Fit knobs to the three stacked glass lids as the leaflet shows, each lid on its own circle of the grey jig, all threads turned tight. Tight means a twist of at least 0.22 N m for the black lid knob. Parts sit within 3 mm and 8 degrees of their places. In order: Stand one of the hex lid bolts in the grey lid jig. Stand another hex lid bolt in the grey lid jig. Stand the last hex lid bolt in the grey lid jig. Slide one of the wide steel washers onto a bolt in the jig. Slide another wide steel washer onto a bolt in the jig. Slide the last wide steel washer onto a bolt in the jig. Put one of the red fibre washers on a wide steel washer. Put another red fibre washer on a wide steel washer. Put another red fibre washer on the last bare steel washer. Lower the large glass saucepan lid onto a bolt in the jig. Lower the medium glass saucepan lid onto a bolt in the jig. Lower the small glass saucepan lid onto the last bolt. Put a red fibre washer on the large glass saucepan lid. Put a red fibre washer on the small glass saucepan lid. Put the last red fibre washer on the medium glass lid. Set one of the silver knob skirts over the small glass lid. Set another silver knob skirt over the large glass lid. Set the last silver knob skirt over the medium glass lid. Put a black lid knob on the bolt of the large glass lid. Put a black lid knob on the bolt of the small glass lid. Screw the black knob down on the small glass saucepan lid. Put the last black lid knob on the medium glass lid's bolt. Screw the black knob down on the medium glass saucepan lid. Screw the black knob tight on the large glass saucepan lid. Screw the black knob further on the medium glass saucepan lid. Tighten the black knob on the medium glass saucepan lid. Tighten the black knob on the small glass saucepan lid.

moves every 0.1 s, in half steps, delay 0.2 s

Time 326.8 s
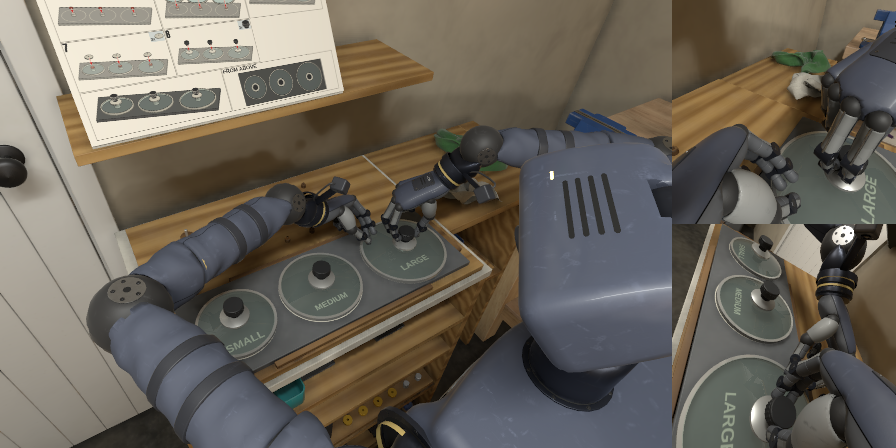C543 R545648402500600500400500505024t513527624i525565625m507567625r490542556l478542551e648600399 L526655406565574484475500403008t515465625i523442625m506442625r490460566l479461559e444611324

R499498502500520500500
R499498502500520500500t507530489r500501499
R499498502500520500500
R499498502500518500500e500490500
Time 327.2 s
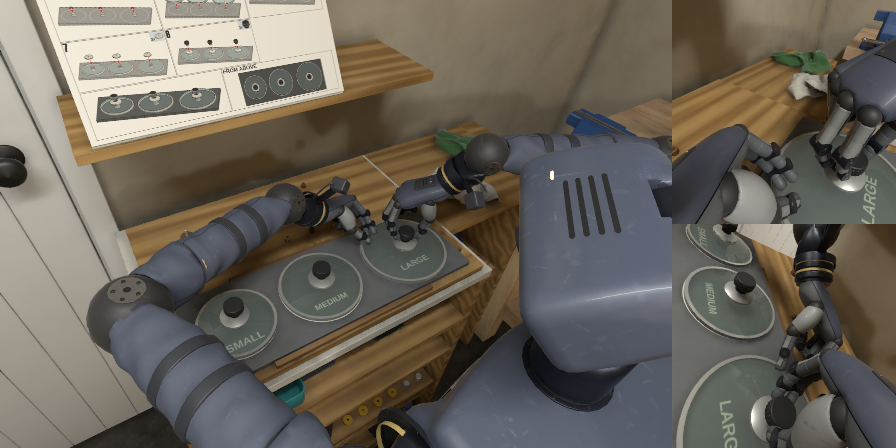C543 R544648402500600500403500523024t513527624i525565625m507567625r490542556l478542551e648600399 L526654406565574484475501403008t515465625i523442625m506442626r490460566l479461559e444611324

R499498502500518500500
R499498502500520500500 Lm500493503
R499498502500520500500t508531488
R499498502500520500500
